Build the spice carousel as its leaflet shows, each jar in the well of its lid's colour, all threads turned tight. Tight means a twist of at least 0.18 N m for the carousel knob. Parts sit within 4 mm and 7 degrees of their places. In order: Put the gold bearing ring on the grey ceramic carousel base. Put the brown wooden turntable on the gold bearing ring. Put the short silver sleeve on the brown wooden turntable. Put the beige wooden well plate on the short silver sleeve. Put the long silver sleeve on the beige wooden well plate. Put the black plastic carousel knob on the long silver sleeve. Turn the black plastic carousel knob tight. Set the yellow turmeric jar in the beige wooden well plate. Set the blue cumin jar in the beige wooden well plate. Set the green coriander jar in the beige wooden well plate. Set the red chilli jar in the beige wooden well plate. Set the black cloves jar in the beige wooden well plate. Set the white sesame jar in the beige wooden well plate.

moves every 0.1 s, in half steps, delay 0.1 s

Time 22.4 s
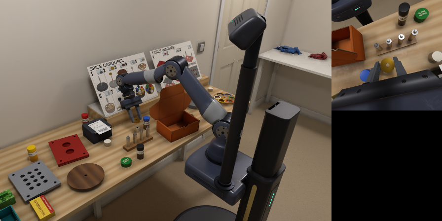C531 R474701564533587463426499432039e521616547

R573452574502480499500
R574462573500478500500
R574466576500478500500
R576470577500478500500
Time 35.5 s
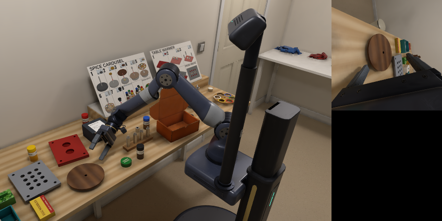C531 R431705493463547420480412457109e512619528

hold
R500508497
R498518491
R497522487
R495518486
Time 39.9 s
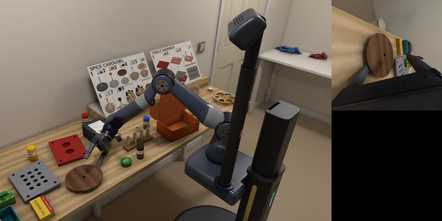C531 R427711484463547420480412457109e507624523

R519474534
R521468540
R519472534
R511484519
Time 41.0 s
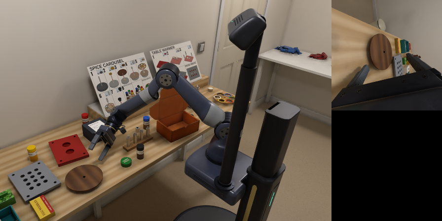C531 R431705492463547420480412457109e512619527

R490518479
R492522478
R494518481
R495514486
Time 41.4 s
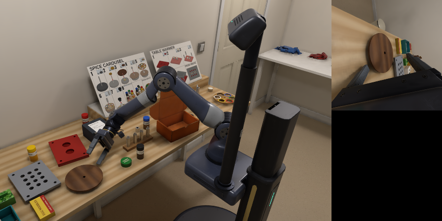C531 R429709489463547420480411458109e509621526

R495508486
R495502486
R494500484
R495498486
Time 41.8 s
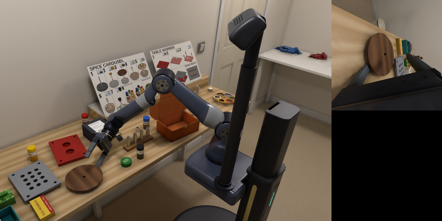C531 R427711485463546420480411458109e508624524

R497498487
R499498493
hold
R502498499
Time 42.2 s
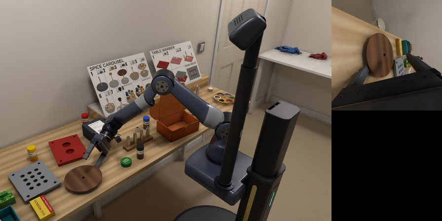C531 R426711483462547420480412458109e507624522

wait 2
R512486516
R519474534
R521470540
R519472534
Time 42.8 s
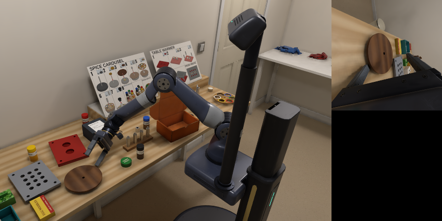C531 R428708487462546420480411458109e509622524

R511484519
R505494506
hold
hold
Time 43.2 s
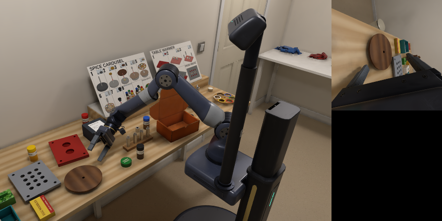C531 R430705491462546420480411458109e511619527

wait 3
R504496502494500502494
R505496506487500506500
R505498509485500508500
R507498508487500506500
R505496503
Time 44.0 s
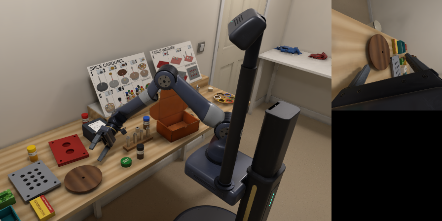C531 R430705492461540417483409463103e510621529

hold
hold
hold
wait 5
R496510490
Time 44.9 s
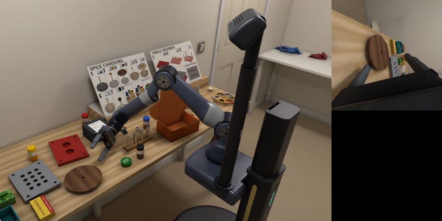C531 R431705492461536415485407467103e510622529

R491522481498500501500
R490524479
R494518484
R495512486
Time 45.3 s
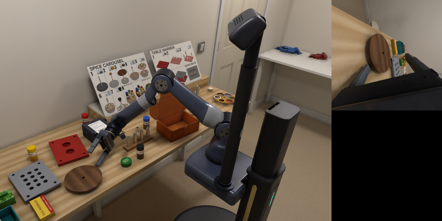C531 R429709489461535415485406468103e507625528

R495508486
R497504484
R495500483
R494500484
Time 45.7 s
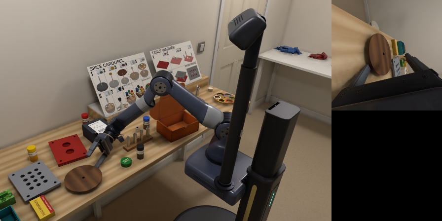C531 R427711486460535415485406468103e506627526

R495500486
R499500490
hold
hold
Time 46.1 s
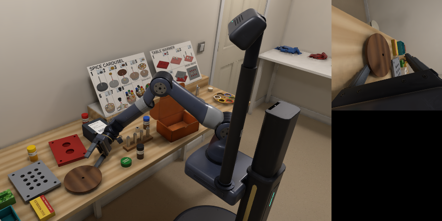C531 R426711484460536416485407467103e505627525

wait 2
R502500496498500501460
R502500496498500501460
R503498497497500500460
R501496502497500500460
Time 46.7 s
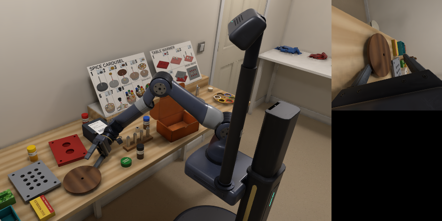C531 R426712483460536416485407467092e505628524

R503496503500500500460
R503498500500500500460
R503496500500500500460
R503498500500500500460
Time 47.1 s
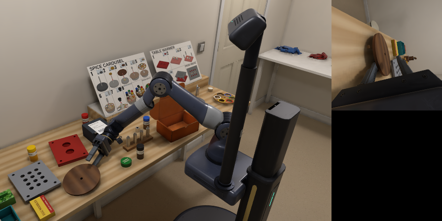C531 R426712483461536415484407468052e505628525

R503496500501500502460
R503498500500500500461
hold
hold
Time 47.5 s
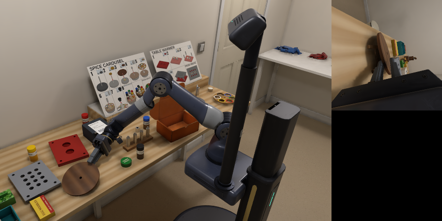C531 R426711483461536415484407468020e505628525

hold
hold
R503482500
R503454500500502503500
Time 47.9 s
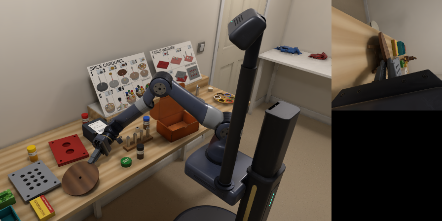C531 R426711483461536415484407468008e505628525

R511428509498506501500
R528418523497514503500
R545418540495520504500
R560428551494520502500
